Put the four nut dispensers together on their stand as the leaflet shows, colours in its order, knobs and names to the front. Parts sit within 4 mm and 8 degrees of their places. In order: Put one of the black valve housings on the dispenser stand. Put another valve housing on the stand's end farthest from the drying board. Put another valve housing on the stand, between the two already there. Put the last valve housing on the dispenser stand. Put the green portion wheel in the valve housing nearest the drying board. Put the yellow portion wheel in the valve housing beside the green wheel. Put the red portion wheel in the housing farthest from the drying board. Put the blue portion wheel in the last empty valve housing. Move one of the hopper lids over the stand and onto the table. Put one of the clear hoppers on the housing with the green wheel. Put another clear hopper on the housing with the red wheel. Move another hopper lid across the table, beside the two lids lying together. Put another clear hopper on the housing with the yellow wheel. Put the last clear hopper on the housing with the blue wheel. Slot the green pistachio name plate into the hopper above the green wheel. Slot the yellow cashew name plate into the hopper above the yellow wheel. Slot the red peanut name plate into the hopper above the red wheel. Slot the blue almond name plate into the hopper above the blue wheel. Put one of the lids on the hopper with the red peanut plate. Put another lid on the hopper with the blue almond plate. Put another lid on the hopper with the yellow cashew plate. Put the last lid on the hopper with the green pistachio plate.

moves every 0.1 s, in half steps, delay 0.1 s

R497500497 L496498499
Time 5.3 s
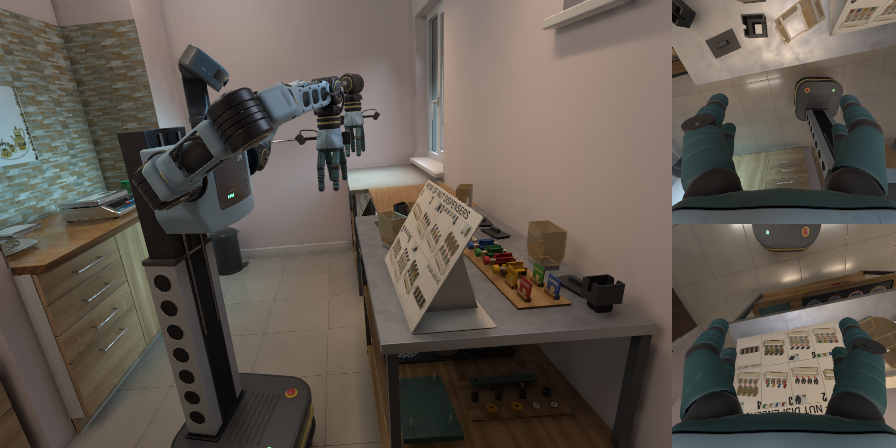C517 R495542482500600500520500598112t519434631i519566631m481566631r481434631e455500418 L516533570500600500480500402112t519566631i519434631m481434631r481566631e448483606

hold
L497500505496496499500
R498498500 L498500516493490496500e488508514
L498504533487482495500e478514523
L495508544479474495500e467522535
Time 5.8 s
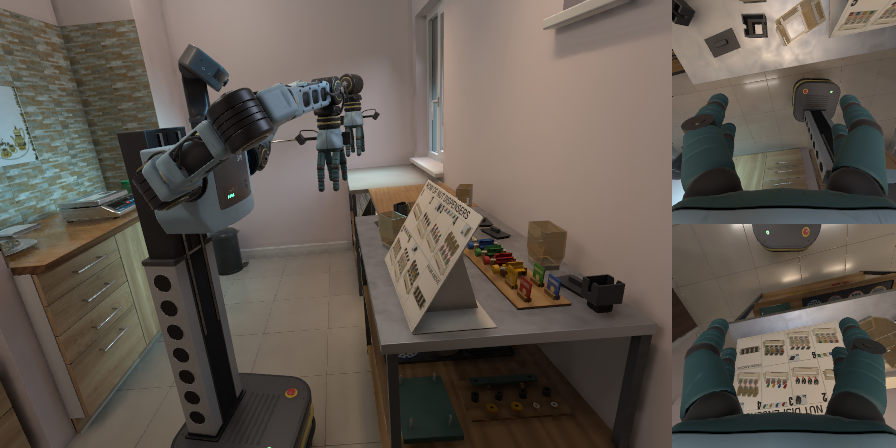C517 R495542482500600500520500598112t519434631i519566631m481566631r481434631e455500418 L516534571501600497483497402112t519566631i519434631m481434631r481566631e448484607

L495514552471468493500e460534546
L495524554463464493500e455548555
L496534549454460495500e454562559
L498546534447460497500e456578559
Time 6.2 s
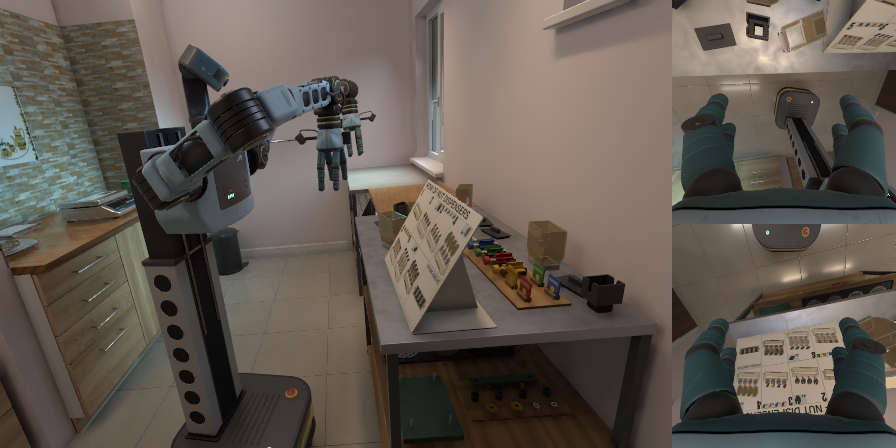C517 R495542482500600500520500598112t519434631i519566631m481566631r481434631e455500418 L516536579507598480500480402112t519566631i519434631m481434631r481566631e441489615

L501558513440460500500e465592557
L504566484435464503500e477606552
L511568449433472506500e495618544
L514556419434482508500e517620531
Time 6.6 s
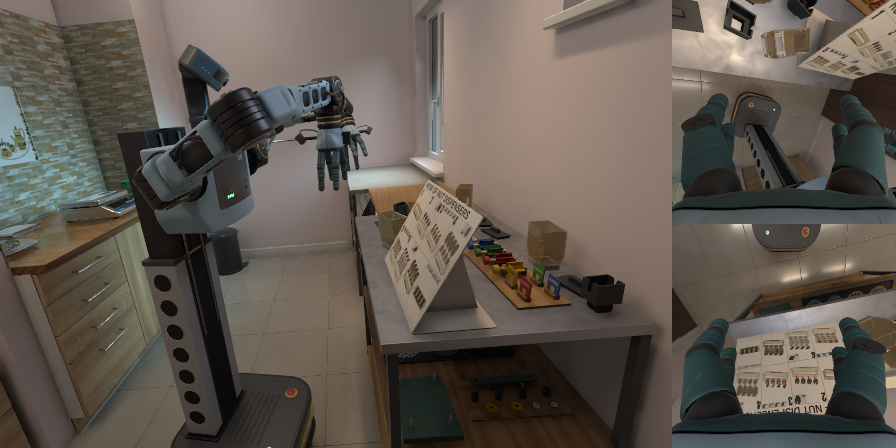C517 R495542482500600500520500598112t519434631i519566631m481566631r481434631e455500418 L516546581515585450521448417112t519566631i519434631m481434631r481566631e434503625

L514528401444496509500e539614518
L512500394457508508500e557600504
L506490401478520505500e573582489
L497508419504532501500e581568481
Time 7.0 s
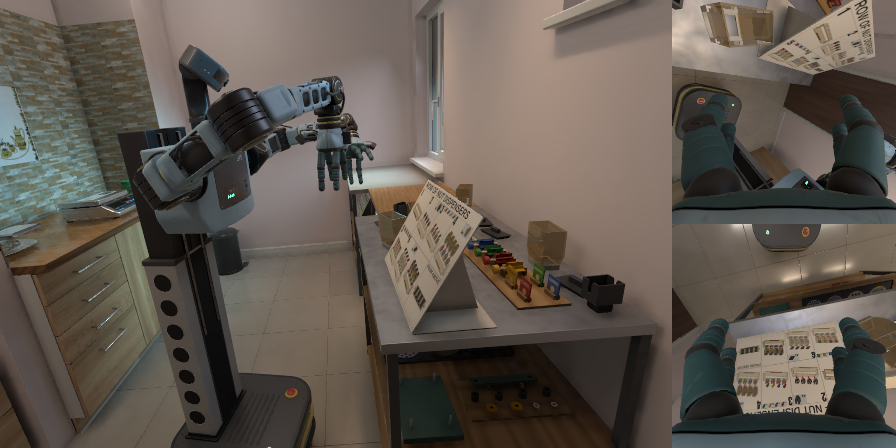C517 R495542482500600500520500598112t519434631i519566631m481566631r481434631e455500418 L519550565512567427526427437112t519566631i519434631m481434631r481566631e438522629

L494528443528542497500e587554472
L495540464545546495500e587532466
Re501500504 L499536479556546491500e579490462
Re499500504 L504524491561542488500e573468463
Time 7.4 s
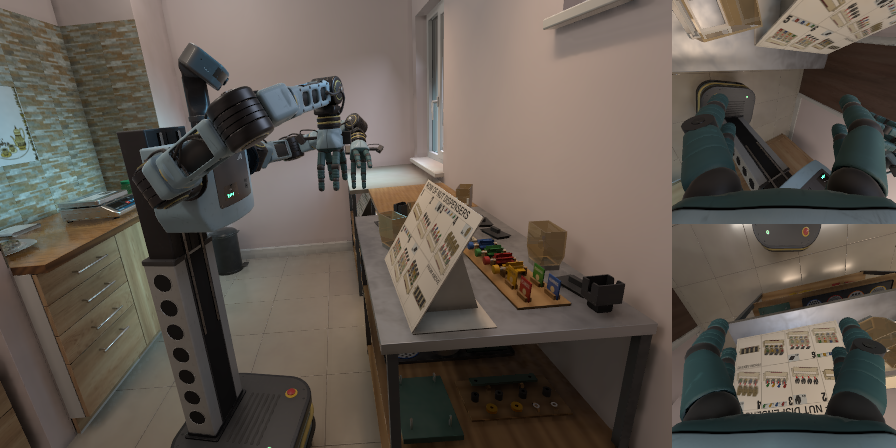C517 R495542482500600500520500598112t519434631i519566631m481566631r481434631e455499418 L518555556497577436510436423112t519566631i519434631m481434631r481566631e452531625

L510508502565536487500e563452460
L513496514565528485500e555452462
L516486520562522484500e544450465
L517478525555516485500e534456469
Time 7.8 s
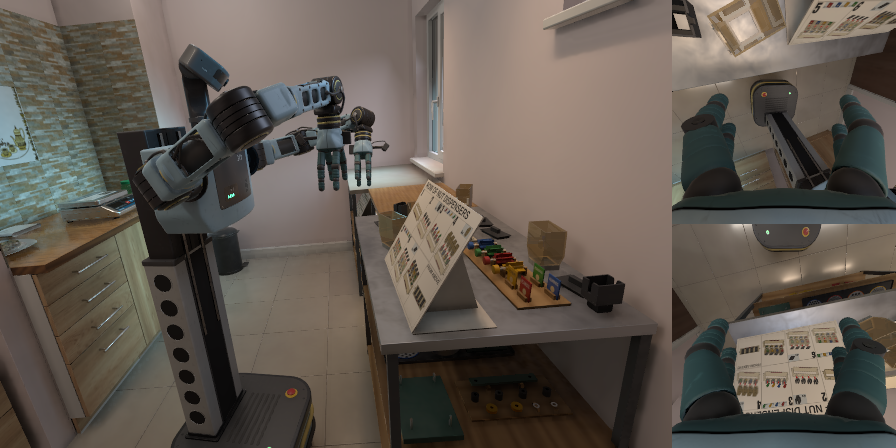C517 R495542482500600500520500598112t519434631i519566631m481566631r481434631e455499418 L520557557493594468489467406112t519566631i519434631m481434631r481566631e463526618

L514474526547512487500e528456472
L511474523540508489500e520462476
L508478518529504493500e513470483
L503484511518502494500
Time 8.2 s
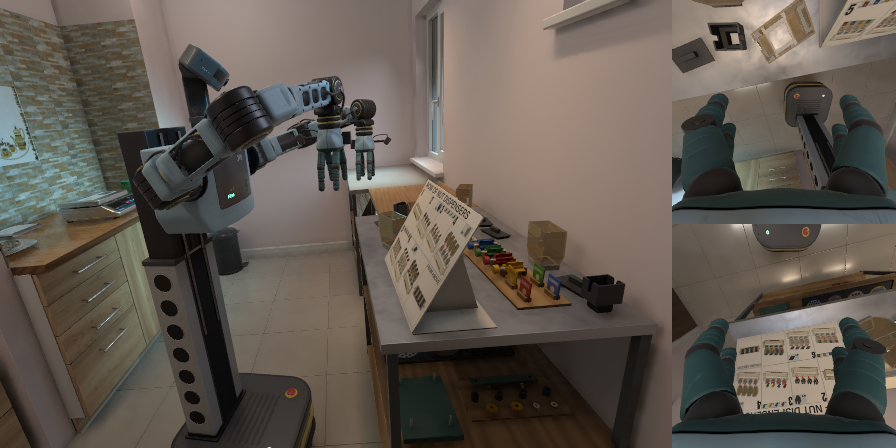C517 R495542482500600500520500598112t519434631i519566631m481566631r481434631e455499418 L523554562498600494480494402112t519566631i519434631m481434631r481566631e467518614

hold
L498496501504502499500
L498498500
hold
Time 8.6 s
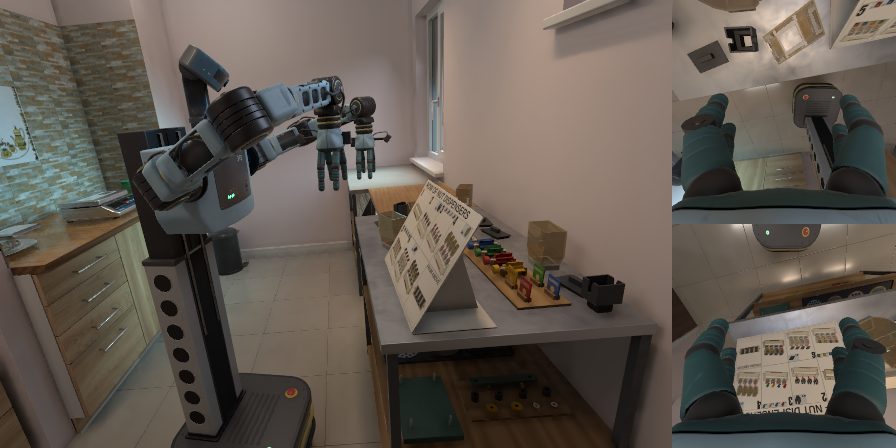C517 R495542482500600500520500598112t519434631i519566631m481566631r481434631e455499418 L524552563500600500480500402112t519566631i519434631m481434631r481566631e468516613

hold
hold
hold
L497498497
L495496497
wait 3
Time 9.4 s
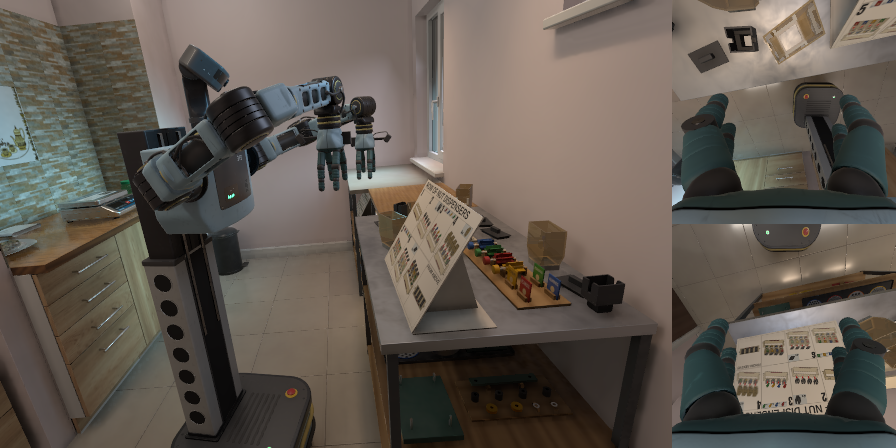C517 R495542482500600500520500598112t519434631i519566631m481566631r481434631e455499418 L524552563500600500479500402112t519566631i519434631m481434631r481566631e468516613

hold
R497494497e502500499 L496494499e502494499
R497482497e502488499 L497482497e502482499
R496464499e502470500 L497464497e502466499
R496446499e501454502 L497446497e503452497
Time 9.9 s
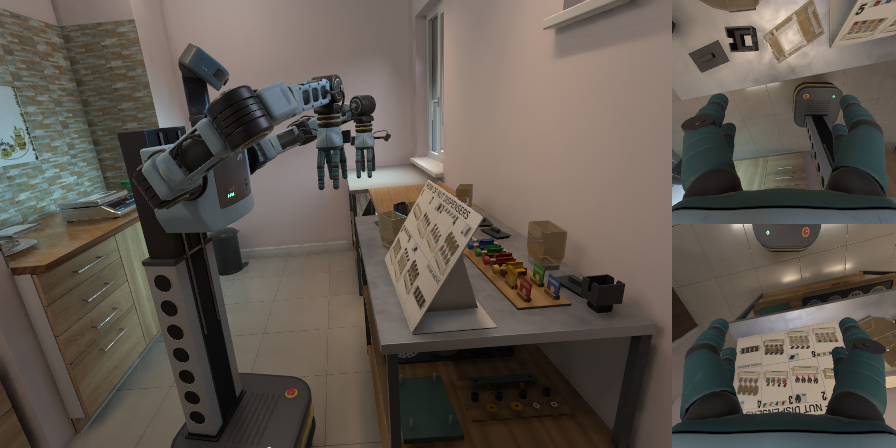C517 R495541482500600500520500598112t519434631i519566631m481566631r481434631e455499418 L523551563500600500479500402112t519566631i519434631m481434631r481566631e468515613

R496436499e501444504 L496434499e503444497
R496436499e501444502 L496434499e503442497
R499440498e501444502 L498438500e503444497
R499444498e502446500 L499444498e503446497
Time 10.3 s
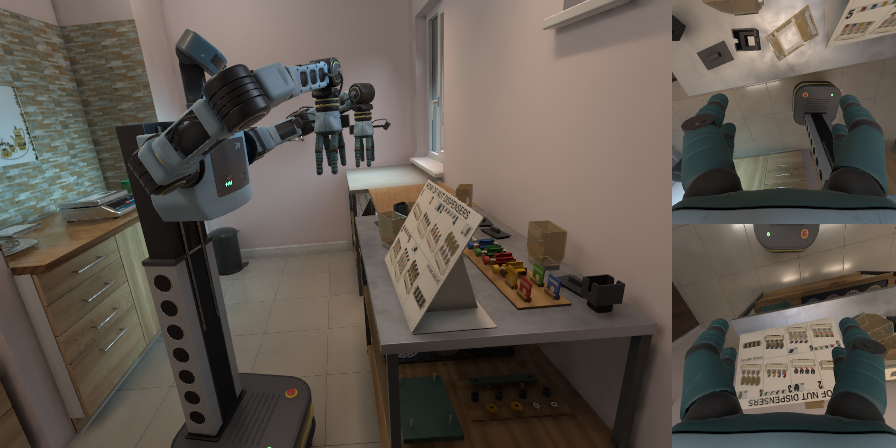C517 R494531482500600500520500598112t519434631i519566631m481566631r481434631e455490418 L523541563500600500479500402112t519566631i519434631m481434631r481566631e468507613

R499444498e502446500 L499444498e502444499
R496448499e502446500 L497448497e500444500
R496460499e502452499 L496458499e500450500
L496476499
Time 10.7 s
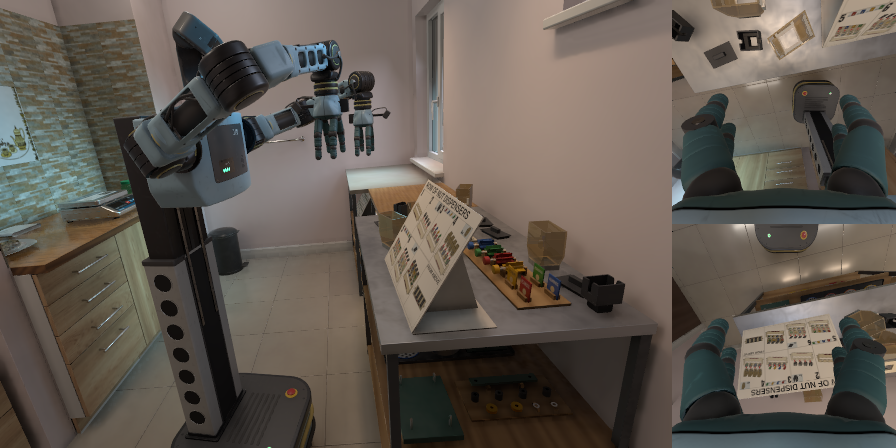C517 R495522482500600500520500598112t519434631i519566631m481566631r481434631e455481418 L523532563500600500479500402112t519566631i519434631m481434631r481566631e468498613

hold
hold
hold
B501501500
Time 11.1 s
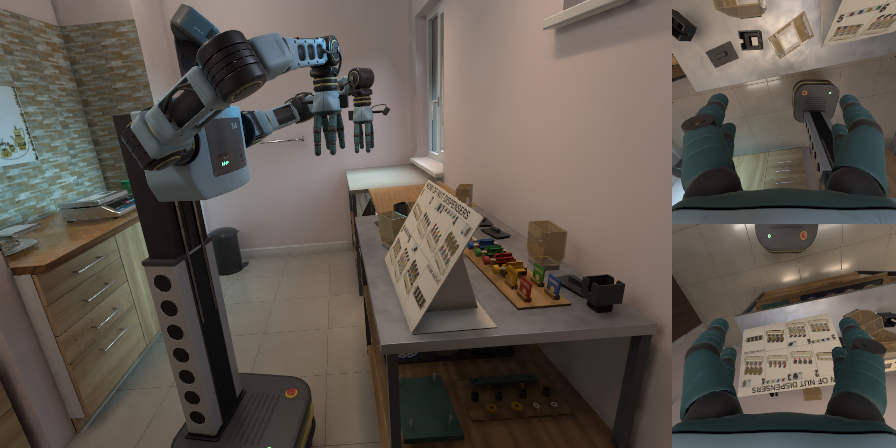C517 R495520482500600500520500598112t519434631i519566631m481566631r481434631e455477418 L523530563500600500479500402112t519566631i519434631m481434631r481566631e468494613

B504508497
B510518493
B517530488
B523540485
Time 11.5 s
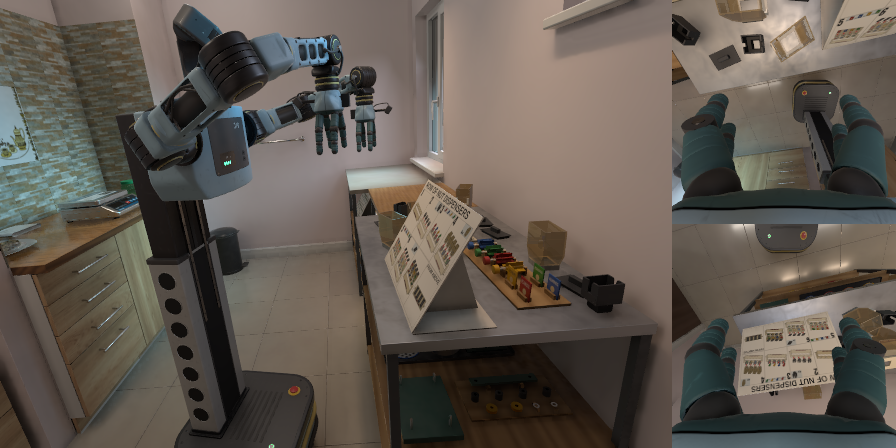C517 R497520484500600500522500598112t519434631i519566631m481566631r481434631e457477420 L527529564500600500478500402112t519566631i519434631m481434631r481566631e472494615

B527548482
B531553480
B533556478
B533556478
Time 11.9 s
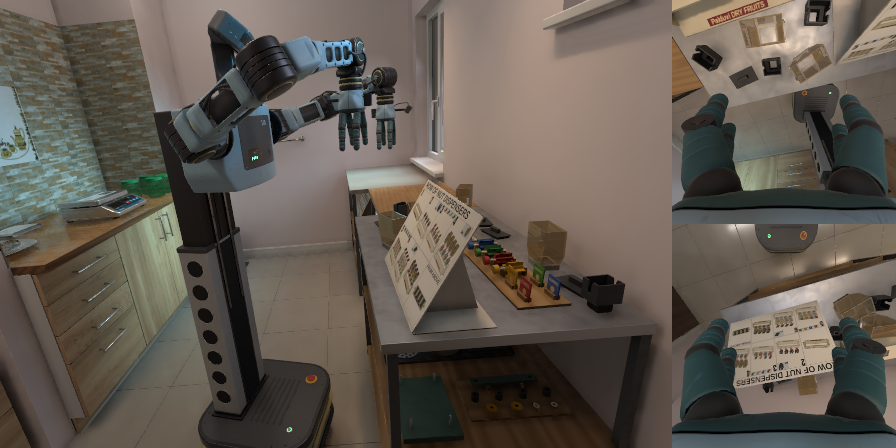C517 R513520497500600500527500596112t519434631i519566631m481566631r481434631e467478434 L547530576500600500473500404112t519566631i519434631m481434631r481566631e492494627

B531554479
B528549481
B524542484
B519533488
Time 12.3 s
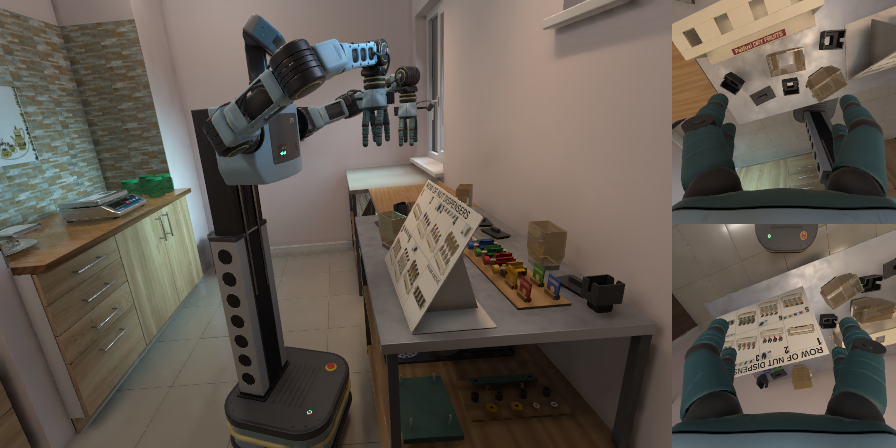C517 R529520509500600500533500595112t519434631i519566631m481566631r481434631e480477448 L568530586500600500467500406112t519566631i519434631m481434631r481566631e516494640

B513523492
B506511496
hold
hold
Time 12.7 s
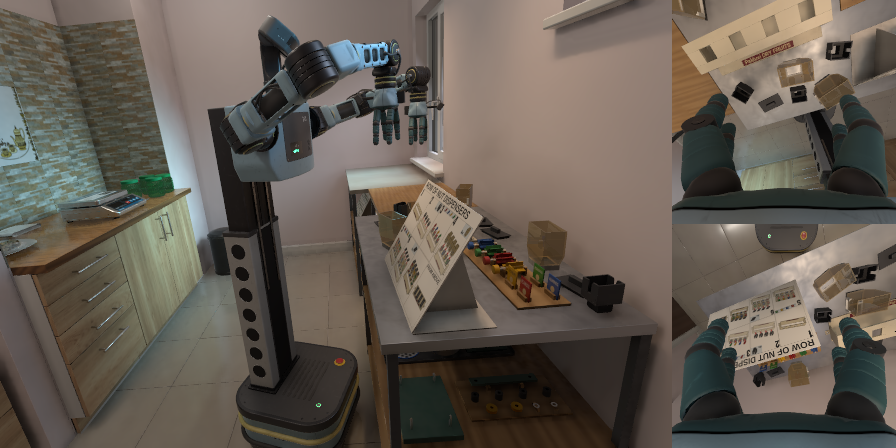C517 R536520514499600500534501594112t519434631i519566631m481566631r481434631e486477454 L576530589499600500465500406112t519566631i519434631m481434631r481566631e528494646

hold
hold
hold
L492508499t500490500i500510500m500510500r500490500
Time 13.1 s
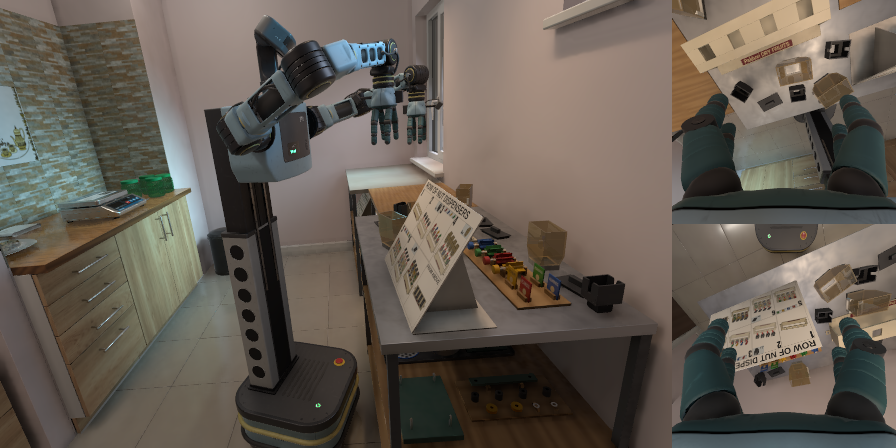C517 R535520513500600500535500594112t519434631i519566631m481566631r481434631e486477455 L575530589500600500465500406112t519566631i519434631m481434631r481566631e528494646

L476516496500498500500t500488500i500512500m500512500r500488500
L463542492498494500500t500489500i500511500m500511500r500489500
L456570494498492500500t500489500i500511500m500511500r500489500
L452598495498490502500t500498500i500501500m500501500r500499500
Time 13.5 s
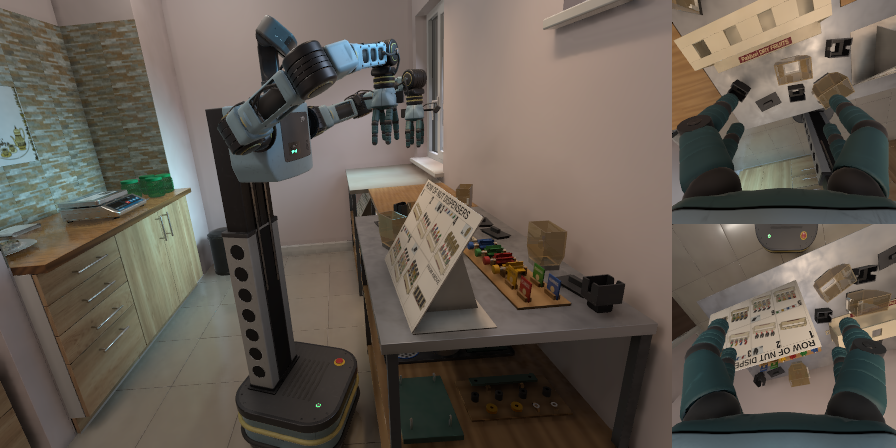C517 R535520513500600500535500594112t519434631i519566631m481566631r481434631e486477455 L572534588500600499467499406093t519554631i519445631m481445631r481555631e527495647

L450616495498490502500t500493500i500512501m500512501r500488501
L446624495496488502500t500497500i500503500m500503500r500497500
L444626493496488502500
L444626493496488502500t500499500i500500499m500500499r500500499
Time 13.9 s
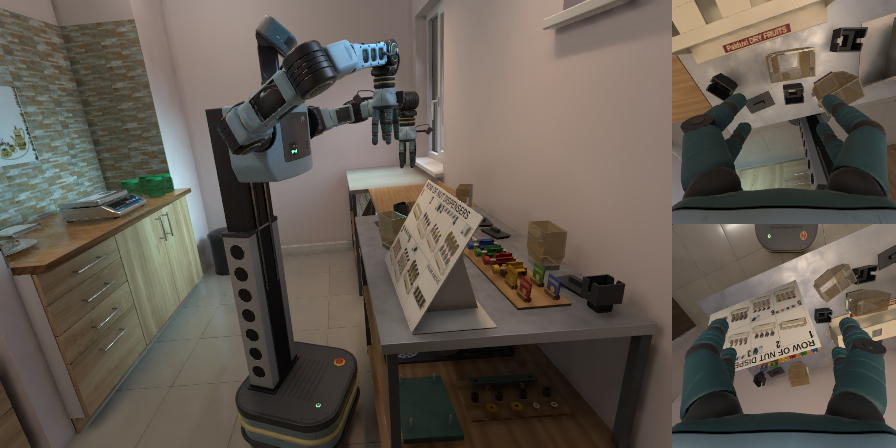C517 R535520513500600500534500594112t519434631i519566631m481566631r481434631e486477455 L564553587499600498473498404079t519547631i519453632m481453632r481547632e523501652

L446626493496488502500t500488500i500517500m500517500r500483500
L448628493496488500500t500499499i500502499m500502499r500498499
L448626493496490500500t500492500i500512500m500512500r500488500e498522504
L450620493496490500500t500505499i500494499m500494499r500506499
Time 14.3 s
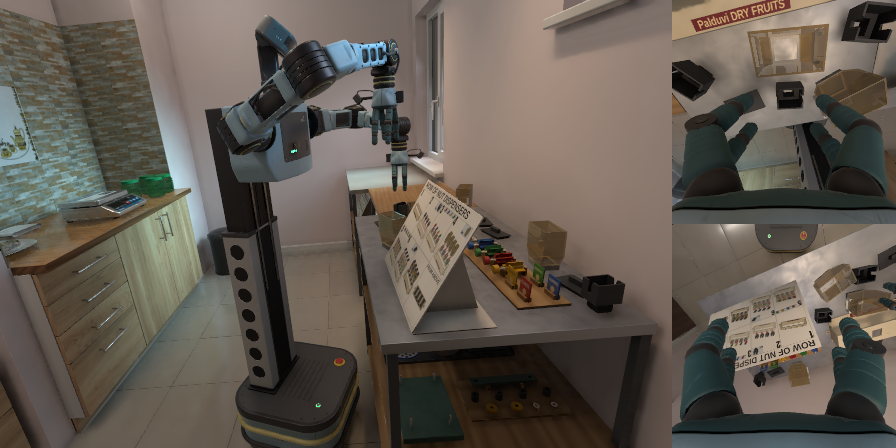C517 R535520513500600500535500594112t519434631i519566631m481566631r481434631e486477455 L556575586499600496480496402066t519542631i519460632m481460632r481540632e521507655

L454606494t500504500
L464582495498496500500
L474556496i500496500m500496500r500504500
L486530497
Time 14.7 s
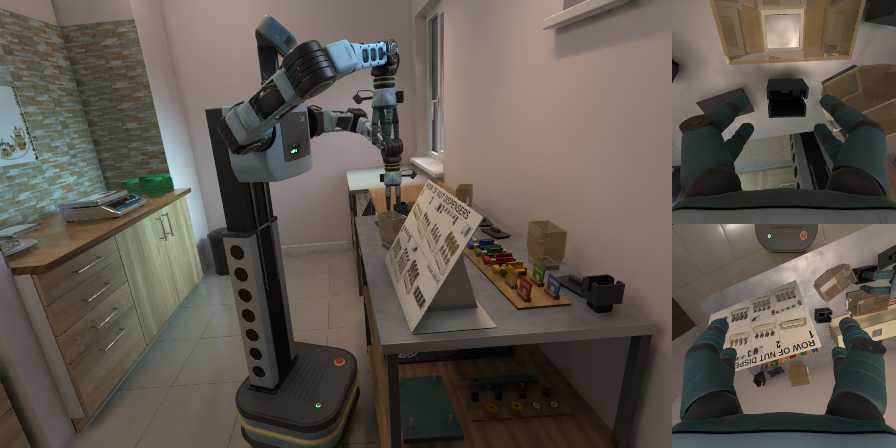C517 R535520513500600500534500594112t519434631i519566631m481566631r481434631e486477455 L549592585499600495483495402074t519546631i519456631m481456631r481544631e521510654

hold
hold
L496500500
hold
hold
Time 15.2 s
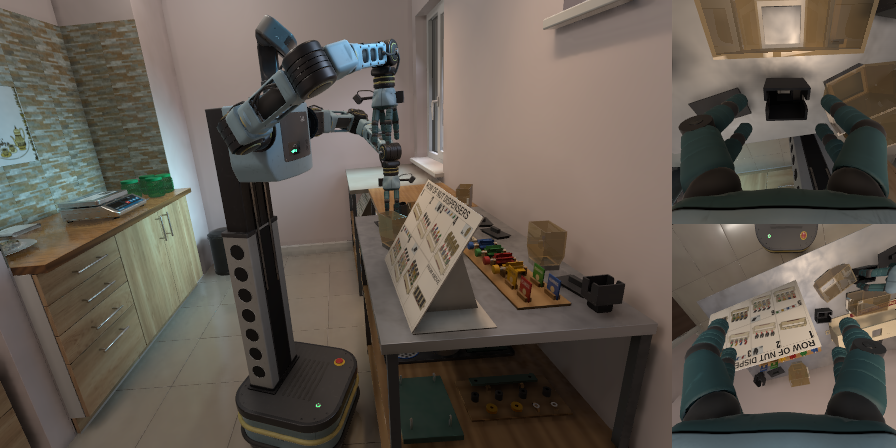C517 R535520513500600500535500594112t519434631i519566631m481566631r481434631e486477455 L548595585499600495483495402076t519546631i519454631m481454631r481546631e522511654

L496510498
L494522497
L492540495
L492548495t500494500i500506500m500506500r500494500
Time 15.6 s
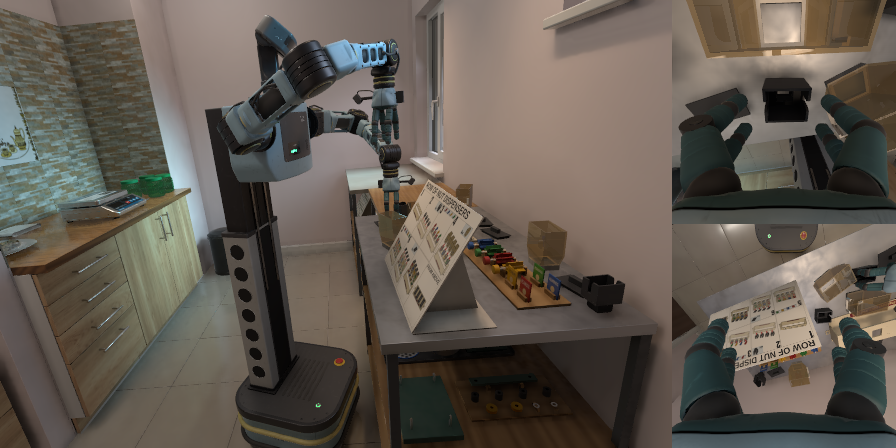C517 R535520513500600500535500594112t519434631i519566631m481566631r481434631e486477455 L548597585499600495483495402076t519546631i519454631m481454631r481546631e522511653

L492548497t500488500i500512500m500512500r500488500
L494538499t500488500
L496522500t500498500i500502500m500502500r500498500
Lt500493499i500512498m500512498r500488498
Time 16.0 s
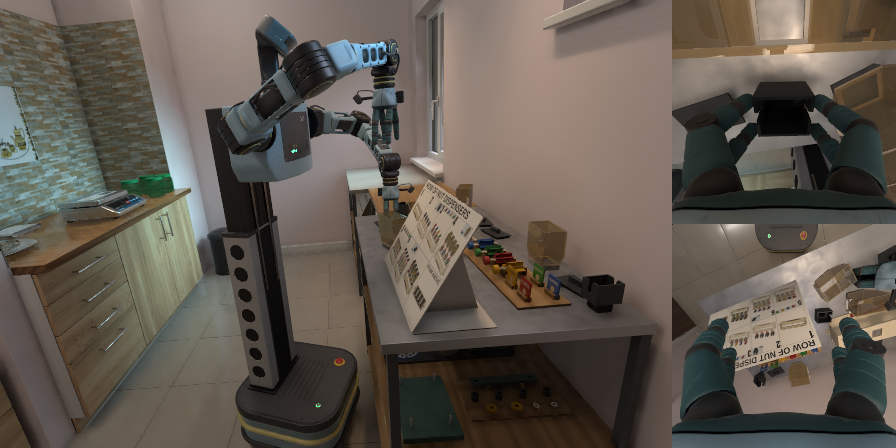C517 R535520513500600500535500594112t519434631i519566631m481566631r481434631e486477455 L547604585499600495483495402058t519536631i519463631m481463631r481537631e524514651

Lt500482497i500527494m500527494r500473494
Lt500472492i500540486m500540486r500460486
Li500539487r500461487
Lt500475493i500538487m500538487r500463487
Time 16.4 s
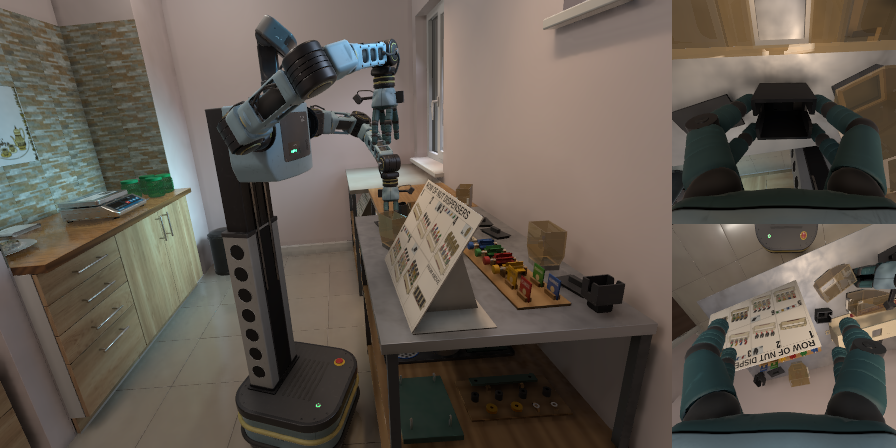C517 R535520513500600500535500594112t519434631i519566631m481566631r481434631e486477455 L547605585499600495483495402054t519534630i519465631m481465631r481535631e524514651

Lt500478494i500536488m500536488r500465489
Lt500479495i500534490m500534490r500467490
Lt500480495i500533490m500533490r500468491
Lt500480496i500532491m500532491r500469492
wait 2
L498486500r500470492
L498470500500496500500
L498440502500486498500
L499414506500470500500
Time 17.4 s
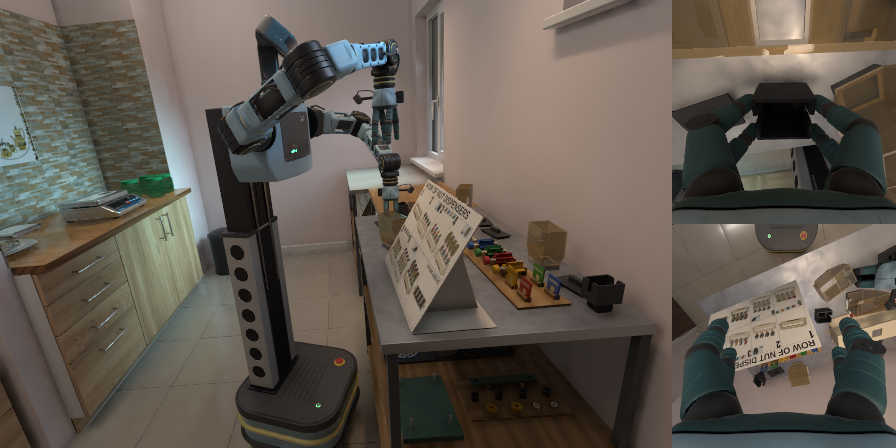C517 R535520513500600500535500594112t519434631i519566631m481566631r481434631e486477455 L547603585499600495484495402054t519534630i519464631m481465631r481535631e524514652

L501392508502454500500
L505382511502442500500
L513384509502434500500
L521392508502428500500
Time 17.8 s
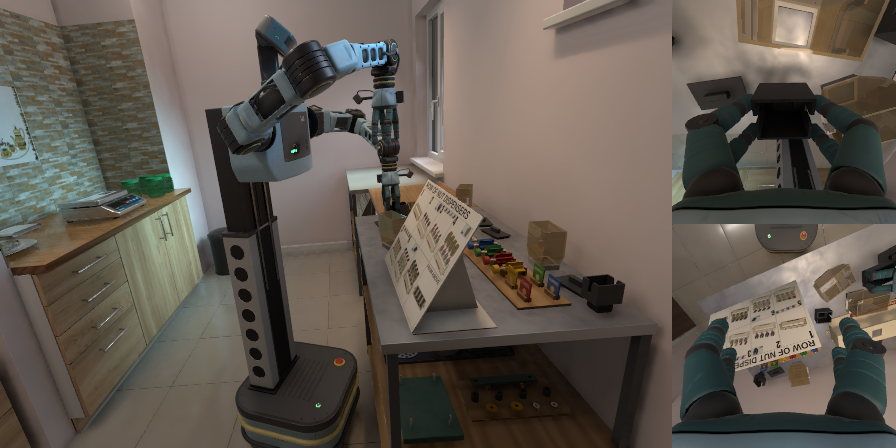C517 R535520513500600500535500594112t519434631i519566631m481566631r481434631e486477455 L548588586501600495505495400054t519534630i519464631m481465631r481535631e519510656

L535406507502422502500
Re502500502 L548420505502420502500e513478489
L564438502502418502500
L576456501502420502500
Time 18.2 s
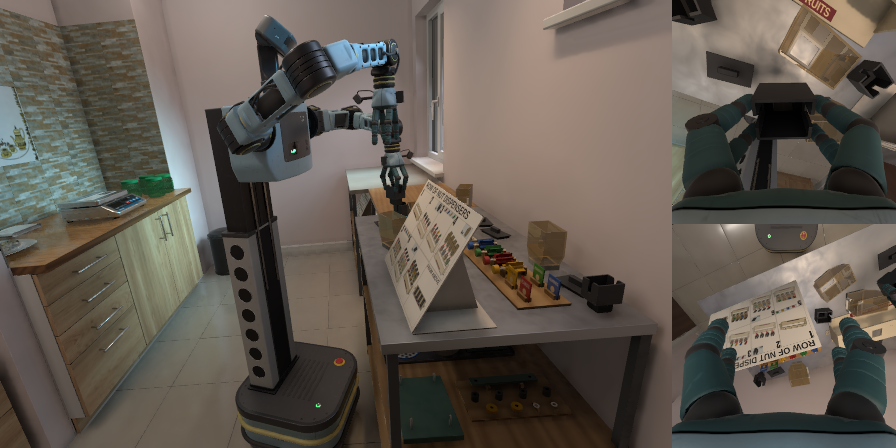C517 R535520513500600500535500594112t519434631i519566631m481566631r481434631e486477455 L553572588502600496546495411054t519534630i519464631m481465631r481535631e517507657

L589474498502420500500
L599488499502422500500
L607502496500424500500
L613512497500428500500
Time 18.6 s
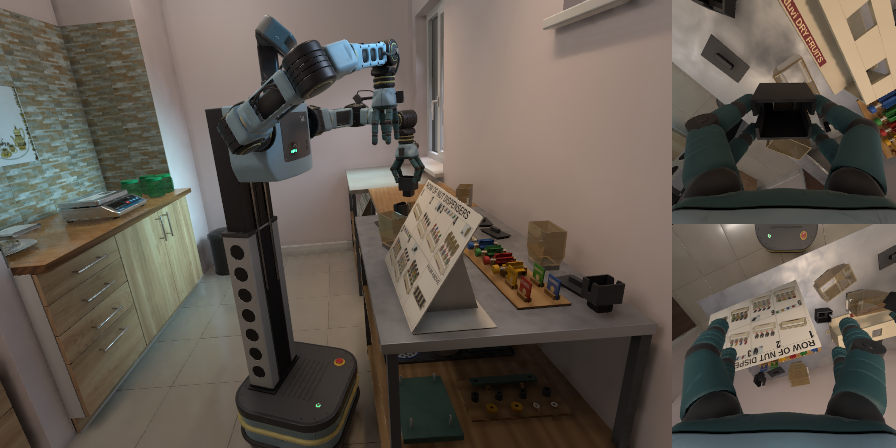C517 R535520513500600500535500594112t519434631i519566631m481566631r481434631e486477455 L567566588502600498580497441054t519534630i519464631m481465631r481535631e523505652

L617522495500430498500e554498435
L619530495502434498500e555500427
L617534497502444498500
R496498498 L609532496500454498500
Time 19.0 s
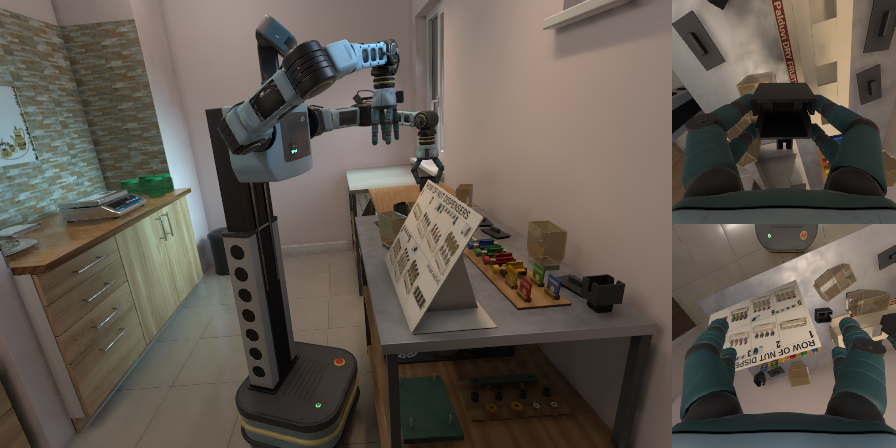C517 R535520513500600500535500594112t519434631i519566631m481566631r481434631e486477455 L587569587501600499597498477054t519534630i519464631m481465631r481535631e532505642

L585528498500472496500
L558520498
L532512499
hold
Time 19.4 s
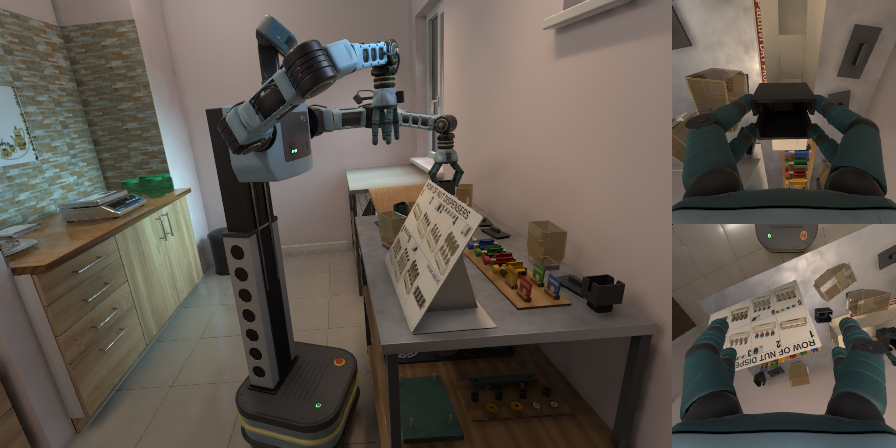C517 R535520513500600500534500594112t519434631i519566631m481566631r481434631e486477455 L602574587501600499600499498054t519534630i519464631m481465631r481535631e539506631

hold
L498498500500500498500
hold
hold
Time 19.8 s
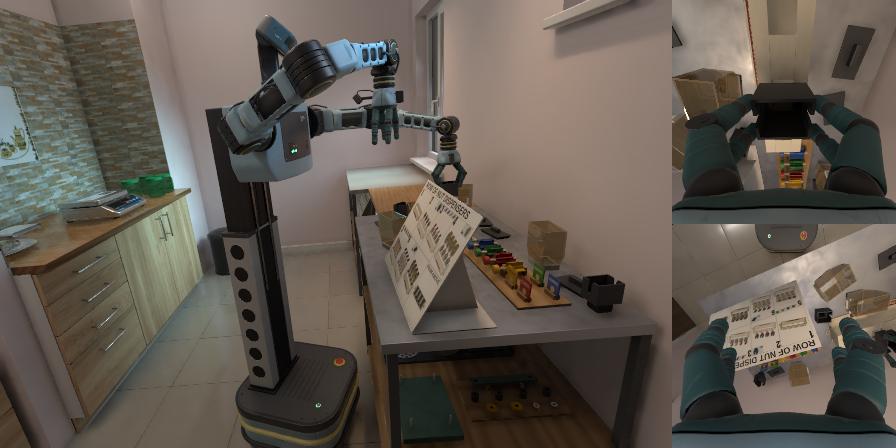C517 R535520513500600500535500594112t519434631i519566631m481566631r481434631e486477455 L604575587502600499600498498054t519534630i519464631m481465631r481535631e540507629

L498500500
L498504500
L496508500500500498500
L496510500
L496512500
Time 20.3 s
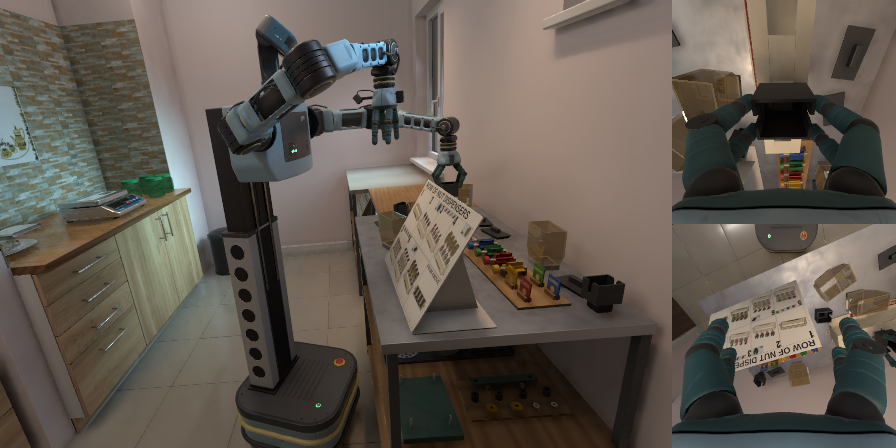C517 R535520513500600500535500594112t519434631i519566631m481566631r481434631e486477455 L604576587503600499600497498054t519534630i519464631m481465631r481535631e540507629

L498512500
L496512500
L496512500
L496512500
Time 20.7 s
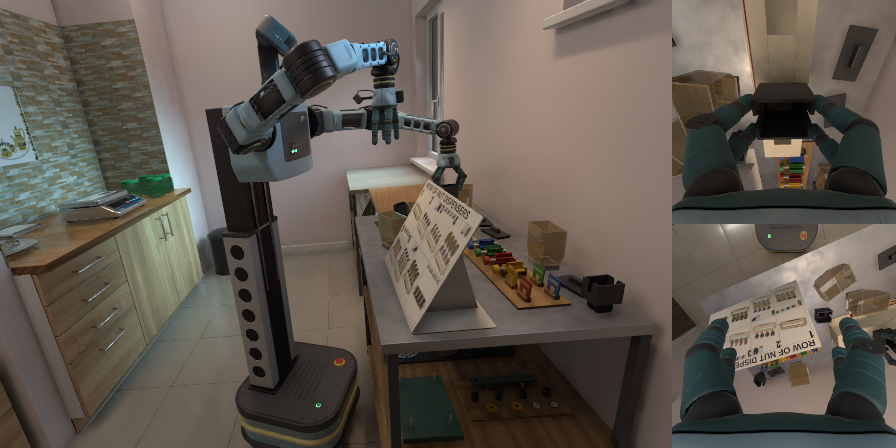C517 R535520513500600500534500594112t519434631i519566631m481566631r481434631e486477455 L604579587503600499600497498054t519534630i519464631m481465631r481535631e540508629

L498512500
L498512498
L496512498
L496512498
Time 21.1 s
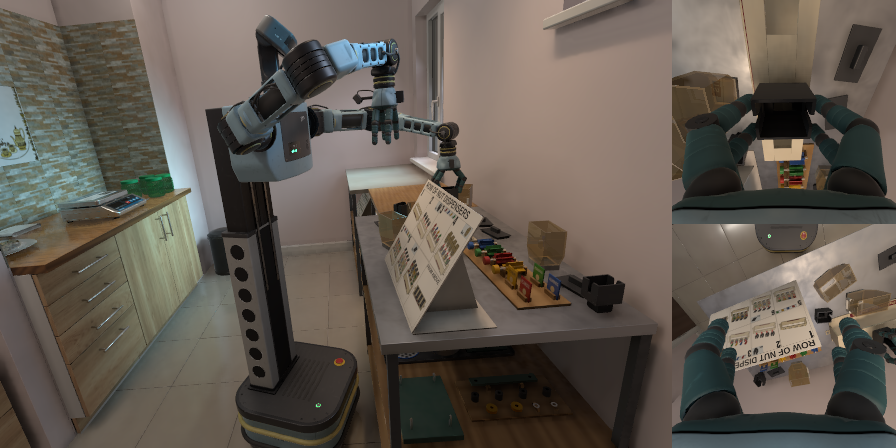C517 R535520513500600500534500594112t519434631i519566631m481566631r481434631e486477455 L604581587503600499600497498054t519534630i519464631m481465631r481535631e540509629

L496512500
L498512500
L498512500
hold
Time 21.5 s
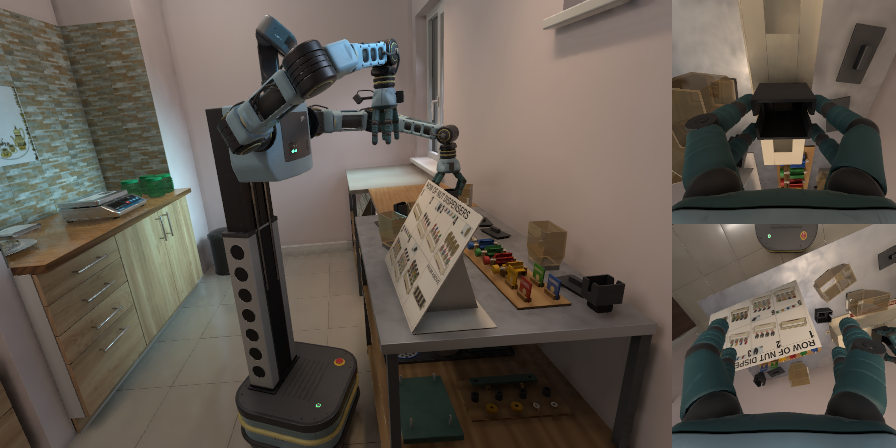C517 R535520513500600500535500594112t519434631i519566631m481566631r481434631e486477455 L604583587503600499600497498054t519534630i519464631m481465631r481535631e540510629

hold
L496500500
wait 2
Lt500490498i500517497m500516497r500484497
Lt500499500i500499500m500499500r500499500
Lt500502500i500498500m500498500r500502500
Lt500504500i500496500m500496500r500504500
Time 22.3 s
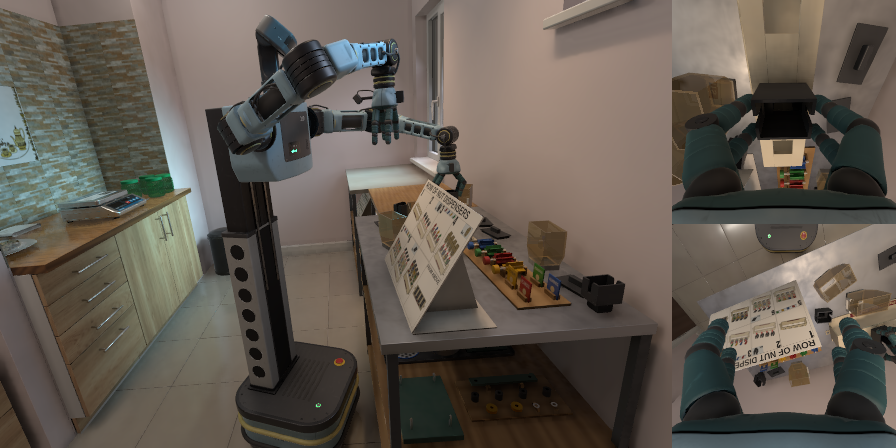C517 R535520513500600500535500594112t519434631i519566631m481566631r481434631e486477455 L604584587503600499600497498055t519535630i519464631m481464631r481536631e540511629

Lt500509500i500492500m500492500r500508500
Lt500509500i500492500m500492500r500509500
Lt500505500i500495500m500495500r500505500
Li500499500
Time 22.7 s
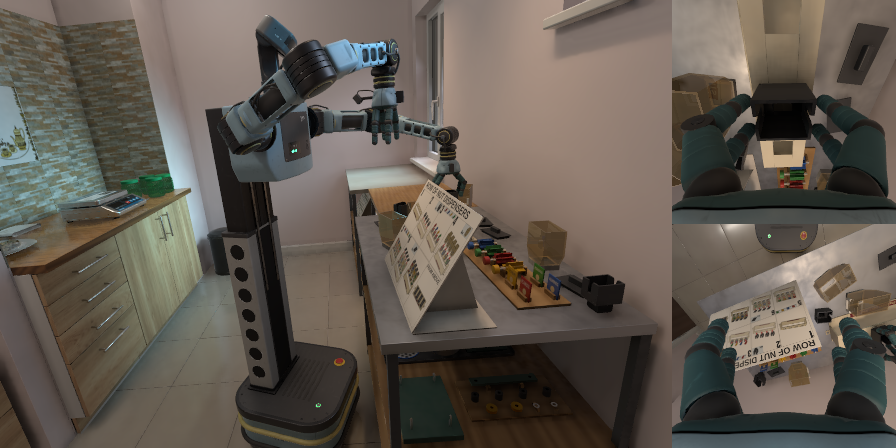C517 R535520513500600500534500594112t519434631i519566631m481566631r481434631e486477455 L604584587503600499600497498070t519543631i519457631m481457631r481542631e540511629

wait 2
L498486498
L496474496t500498500i500501500m500501500r500499500
L487456485500502500500t500494500i500508500m500507500r500492500
L473448469500506500500t500497500i500503500m500503500r500497500
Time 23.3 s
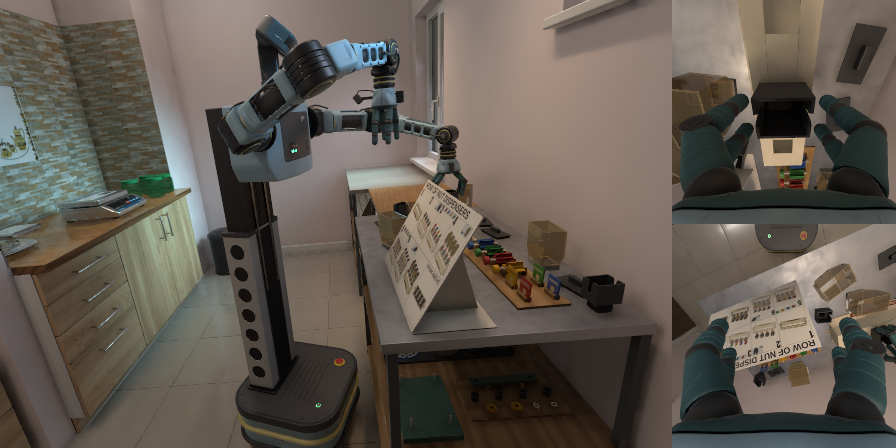C517 R535520513500600500535500594112t519434631i519566631m481566631r481434631e486477455 L604583587503600499600497498072t519544630i519456631m481456631r481544631e540510629

L453456441500510502500t500493500i500509500m500509500r500491500
L438474416500514502500t500501501i500499500m500499500r500501500
L427498399502516504500m500499500
L424516392502518504500e516500461
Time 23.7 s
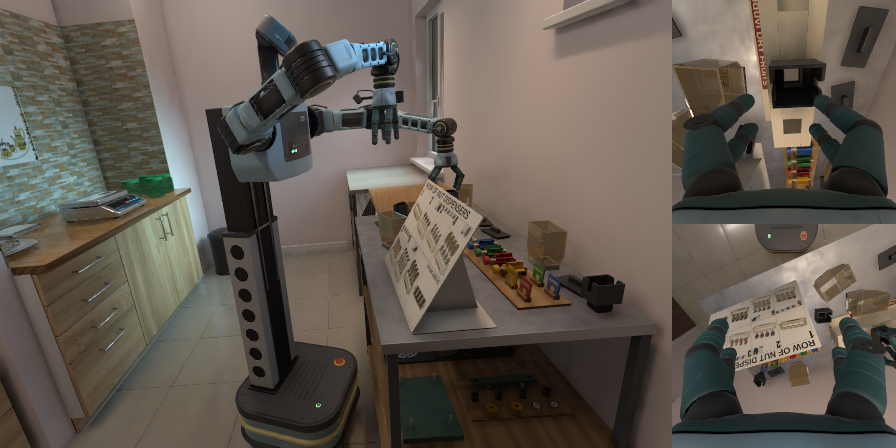C517 R535520513500600500534500594112t519434631i519566631m481566631r481434631e486477455 L599576580503600499600497493060t519538631i519462631m481462631r481538631e540507629

L424532394500518504500t500501500e516502455
L425542398500518502500e517508449
L427552403500518502500e515520445
L429558405500518502500
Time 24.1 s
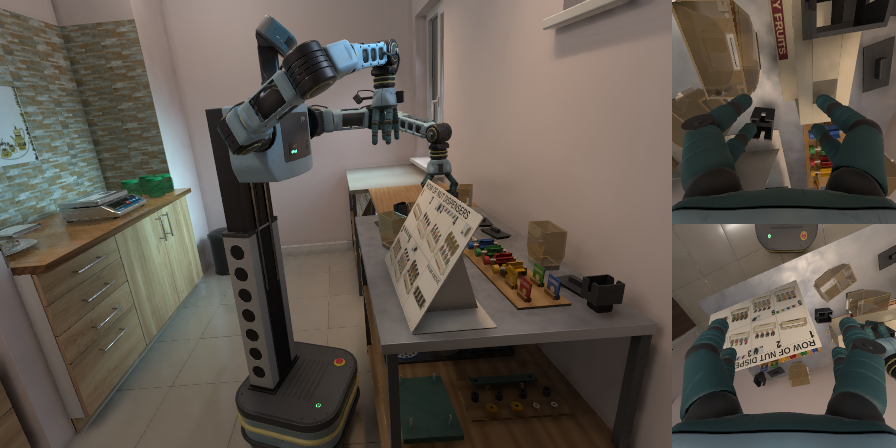C517 R535520513500600500535500594112t519434631i519566631m481566631r481434631e486477455 L587580562502600500599498483066t519541631i519459631m481460631r481541631e542507623

L434560413500516502500
L443558424500512502500
L457548444
L470534461
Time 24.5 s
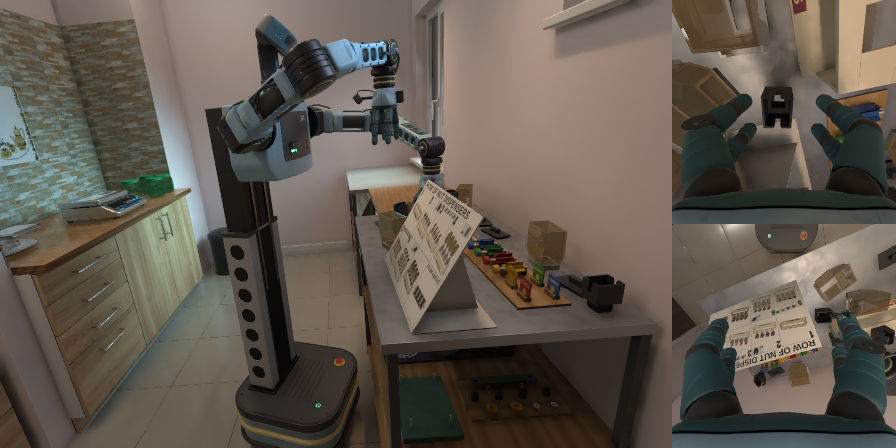C517 R535520513500600500534500594112t519434631i519566631m481566631r481434631e486477455 L576590548500600501597500474066t519541631i519459631m481459631r481541631e544512613

L482518478
hold
hold
hold
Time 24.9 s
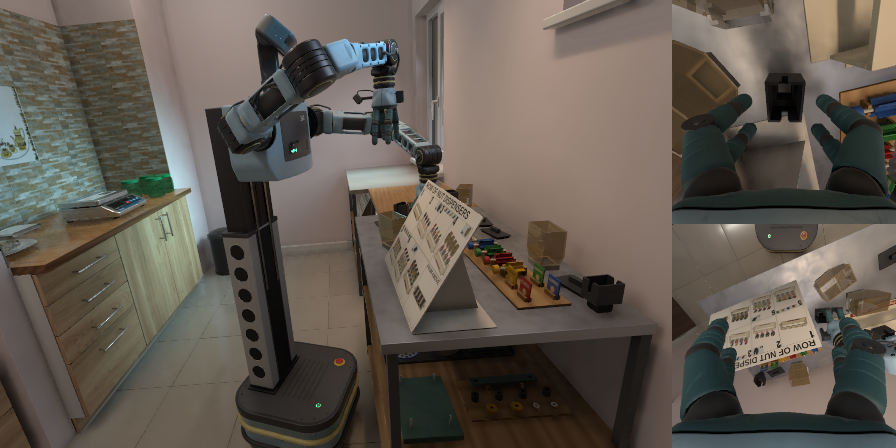C517 R535520513500600500534500594112t519434631i519566631m481566631r481434631e486477455 L573595543500600500596500473066t519541631i519459631m481459631r481541631e544514609

L500510500
L500524502498500500500
L500542502
L500552502t500494500i500506500m500506500r500494500
